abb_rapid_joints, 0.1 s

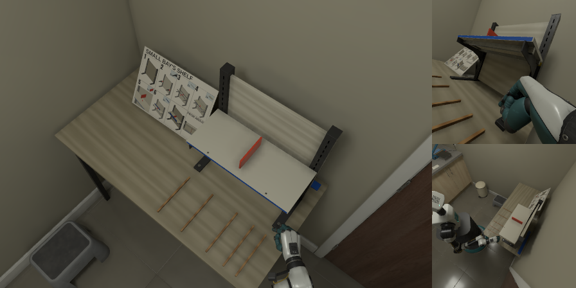R joints -9 16 124 5 -28 29, 492 -256 88, 69 24 -69, 73 -20 66, 0, tips 21 44 81, 17 48 125, 6 43 74, -10 40 66, -23 38 59. Torso joints 278. Base. Camera 105 31 1410, 51 -7 -86, -11 -99 2
MoveAbsJ [-9.3,16.1,124.2,4.6,-27.9,29.3], vmax, fine, tool0;
g_MoveTo 0.0;
Set_thumb [21.3,44.4,80.5];
Set_index [17.2,47.9,124.6];
Set_middle [6.2,43.3,74.4];
Set_ring [-9.6,40.3,66.4];
Set_little [-22.6,38.4,59.4];
Set_torso [277.7];
Set_base [0.0,0.0,0.0];

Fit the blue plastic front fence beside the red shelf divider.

MoveAbsJ [-9.2,15.8,124.4,4.7,-28.1,28.9], vmax, fine, tool0;
Set_thumb [21.8,44.5,81.3];
Set_index [17.1,48.3,124.3];
Set_middle [6.3,43.2,73.9];
Set_ring [-9.5,40.2,66.7];
Set_little [-22.6,38.4,59.3];
Set_base [-6.8,-36.6,1.8];
